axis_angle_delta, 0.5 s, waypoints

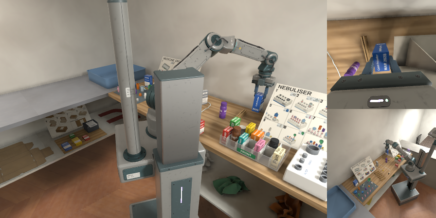R 212 -637 971, 0 -1 -100, -85 -53 1, 41. Base. Camera -677 177 1450, 86 -21 -46, -25 -97 -2

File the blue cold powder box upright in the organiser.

position: -4.1 3.5 8.6; rotation: 0.14 0.10 -0.98 0.2; gripper: 3.6
base: 0.0 0.0 0.0
